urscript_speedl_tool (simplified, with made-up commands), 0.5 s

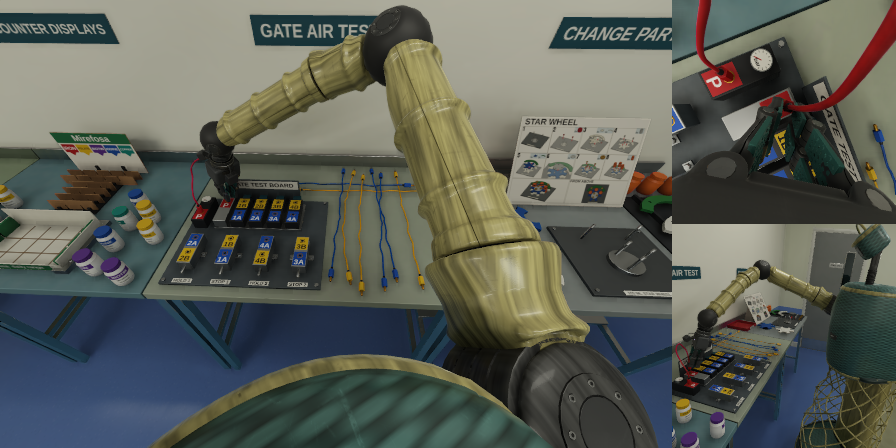R -359 571 693, -23 95 22, 67 -1 74, 15. Base. Head -30 46. Camera 671, 0 72 69, 100 0 0

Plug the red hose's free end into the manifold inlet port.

speedl(in_tool([-0.010, -0.004, 0.029, 0.01, -0.01, 0.00]), a=5)
rq_move(255)
set_base([0.000, 0.000, 0.000])
set_head([0.00, 0.00])
